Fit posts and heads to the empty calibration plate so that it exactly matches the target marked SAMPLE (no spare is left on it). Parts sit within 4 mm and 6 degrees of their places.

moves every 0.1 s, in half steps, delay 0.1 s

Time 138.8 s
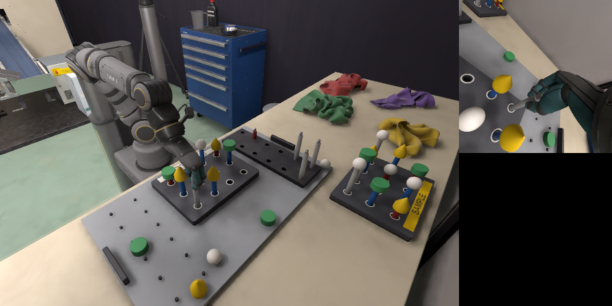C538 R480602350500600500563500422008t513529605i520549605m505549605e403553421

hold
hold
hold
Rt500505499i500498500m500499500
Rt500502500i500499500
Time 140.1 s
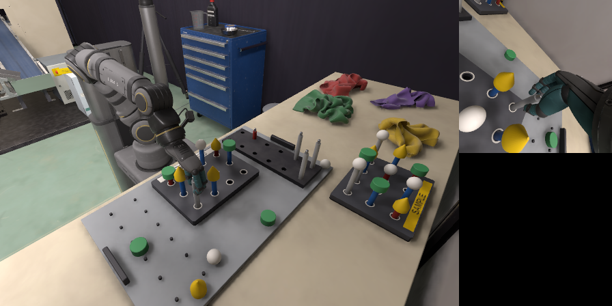C538 R480604350500600500563500422021t512523605i520556605m505556605e402553420

R501496499
R501480499
R503458500
R504430501
R509410505t500498500i500502500m501502500
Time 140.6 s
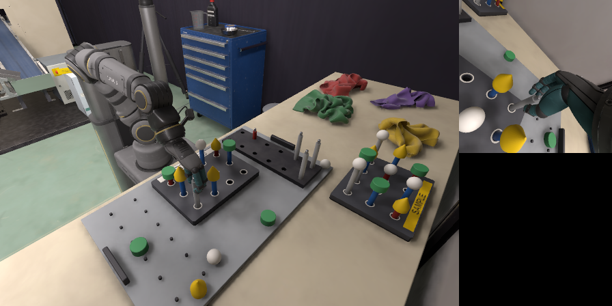C538 R480602350500600500563500422022t512522605i520556605m505557605e403553420

R532412521500496500500t500497500i500503500m501503500
R559428540i500502500e535488500
R588456558500494500500m500501500e550484502
R604480570500494500500e561482507
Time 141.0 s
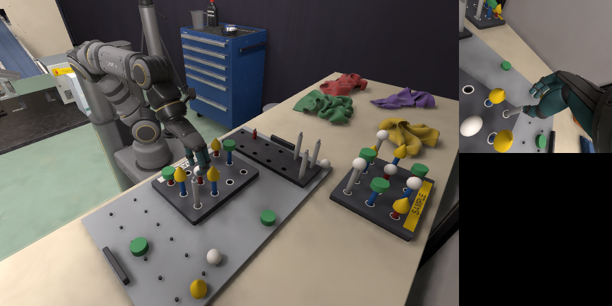C538 R484589353500600500564500423026t512520605i520559605m506559605e405552420

R613496575500492500500e569482514
R616508578500492500500
R616512578500492500500
R617514579500492500500
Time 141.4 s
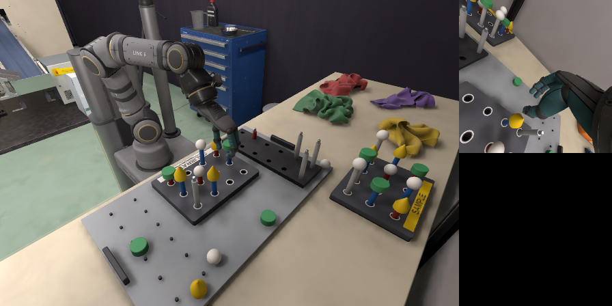C538 R501586363500600500567500426027t512519605i520559605m506559605e415549422

R617514579500492500500
R617514579501490499500
R617514576501490499500
R616514578501492499500
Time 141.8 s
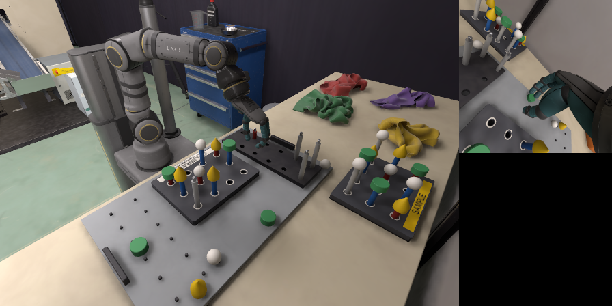C538 R520589376499600500570500428027t512519605i520559605m506559605e430548428

R617514576500492500500
R616516578500492500500
R611518574501492499500e597538542
R604520570500492497500
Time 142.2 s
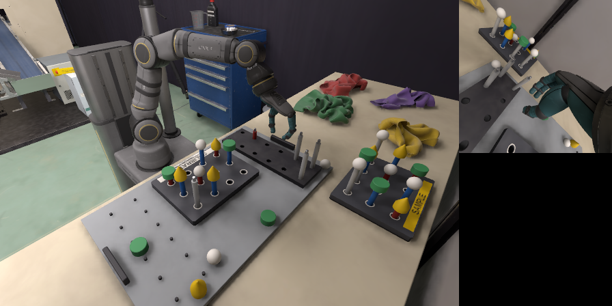C538 R538591388499600500573501432027t512519605i520559605m506559605e447551436

R585520555
R563520541
R535514521501498499500
R518508510
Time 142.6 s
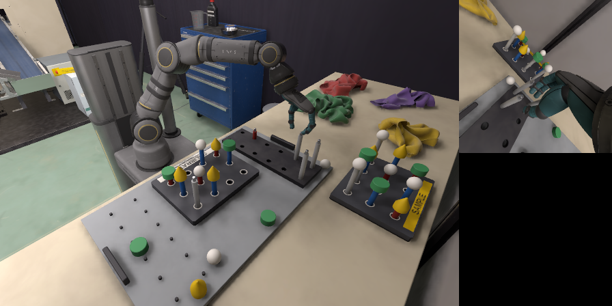C538 R553594397499600500575500434027t512519605i520559605m506559605e459557441

hold
hold
hold
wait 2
R497498497
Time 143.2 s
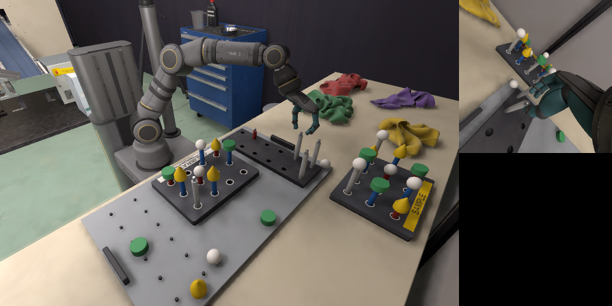C538 R556595399500600500576500435027t512519605i520559605m506559605e461558441

R496498496
hold
hold
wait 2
R500516497
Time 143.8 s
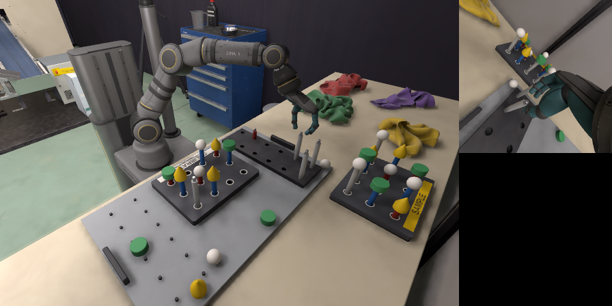C538 R555595398500600500576500435027t512519605i520559605m506559605e461558441

R500534497t501502500i500499500m500499500
R500550500i500498500m500498500
R499552499t500504500i500497500m500497500
R499542499t500506500i500494500m500495500
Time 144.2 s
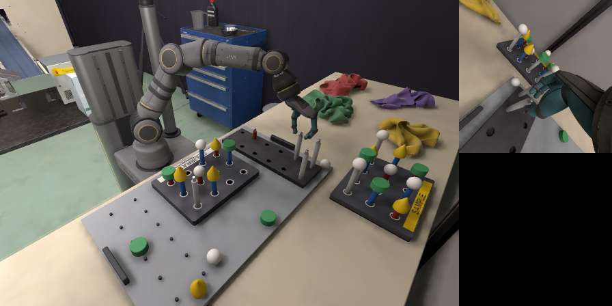C538 R555600398500600500576500435024t513521605i520558605m506558605e461558441

R499530499m500495500
Rt500506500i500494500m500494500
Rt500506500i500494500m500494500
Rt500506500i500494500m500494500
